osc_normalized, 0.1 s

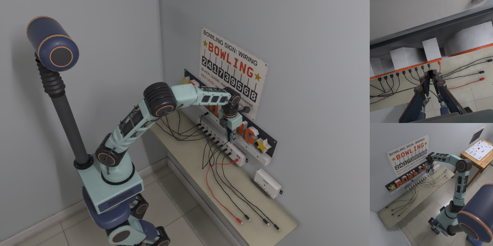R 563 -144 234, 17 0 -99, 0 -100 0, 12. Base. Camera -145 -784 1205, 41 60 -68, 83 -56 1

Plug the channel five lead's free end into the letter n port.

[0.020, 0.002, 0.000, 0.000, 0.000, 0.000, 1.00, 0.000, 0.000, 0.000]
